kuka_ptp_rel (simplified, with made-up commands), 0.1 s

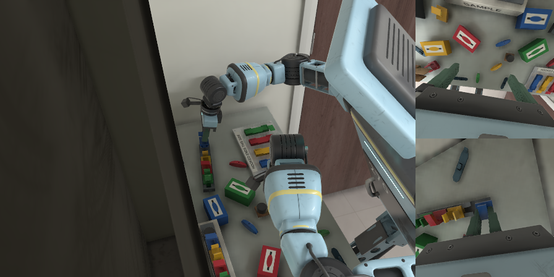R joints 54 68 -29 97 67 -84 22, 492 -496 65, 20 -2 -98, -10 -100 0, 15. L joints 113 2 -83 104 -89 97 -78, 359 -70 189, 0 0 -100, 0 -100 0, 110. Torso joints 428. Base. Camera 599 478 1012, -9 -71 -70, -98 18 -6

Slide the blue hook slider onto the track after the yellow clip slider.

R: GRIP(10.1)
